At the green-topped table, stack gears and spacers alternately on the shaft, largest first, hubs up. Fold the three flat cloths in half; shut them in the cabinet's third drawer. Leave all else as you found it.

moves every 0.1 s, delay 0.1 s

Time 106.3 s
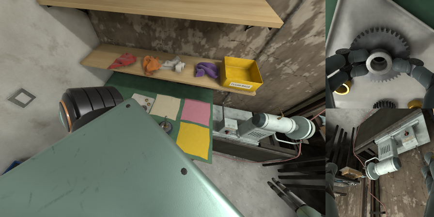C557 R626634231542582538434500575126t500425646i512574647m488574647e595573131 L414725356500600500487500599030t500525629i512477630m488479630e413605307 E549557

Lt500493497i500506498m500505498
Lt500486494i500511496m500509496
Lt500490496i500508497m500508497
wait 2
L500498500t500488495i500511496m500511496
L500496499
L500494500t500487494i500512495m500512495
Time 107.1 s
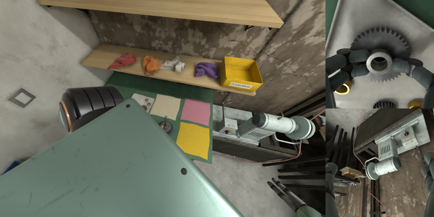C557 R626634231542583538434500575126t500425646i512574647m488574647e595573131 L414725356500600499487501599027t500523629i512479630m488479630e413605307 E549557

L499493500t500486493i500513494m500513494
L500491499
L500490499
L500488500m500513493
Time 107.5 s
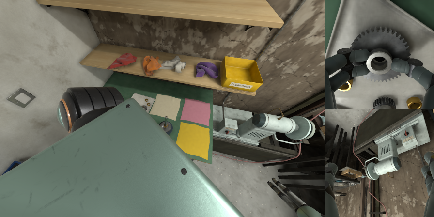C557 R626633231542583538434500575126t500425646i512574647m488574647e595572131 L414723356500600499487501599027t500523629i512479631m488479631e411602307 E549557

L500488499
L502487498
L504486498
L506485498
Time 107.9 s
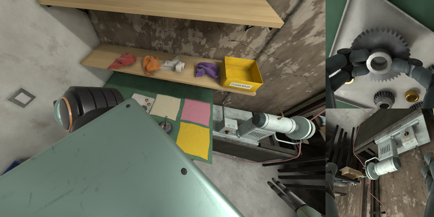C557 R626633231542582538434500575126t500425646i512574647m488574647e595573131 L414718356500600500487500599027t500523629i512479631m488479631e407597308 E549557

L506485498
L503490498
hold
L500498499
